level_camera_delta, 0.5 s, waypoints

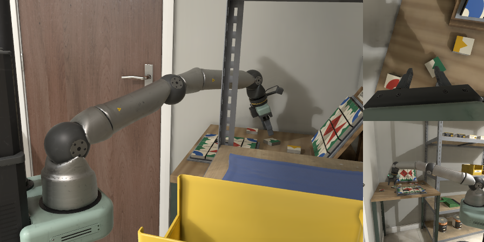R 363 397 1360, 39 91 14, 7 12 -99, 56. Base. Camera 443, 1 27 96, 100 -3 0

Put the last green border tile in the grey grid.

R503492488541597518500 B500500500
